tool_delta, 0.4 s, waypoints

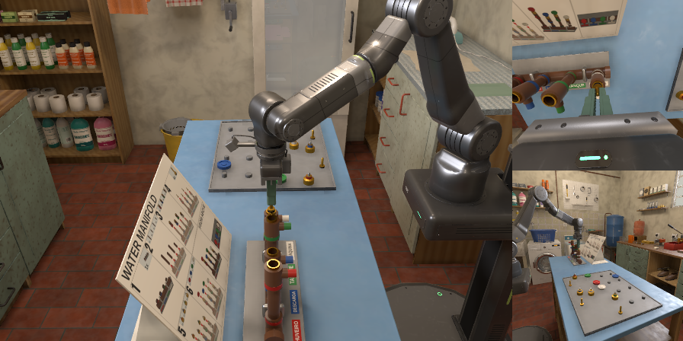R 21 614 874, 0 100 0, 1 0 100, 7. Base. Camera 791, -1 52 85, 100 3 0

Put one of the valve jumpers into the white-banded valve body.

R500500508500500500494 B500500500
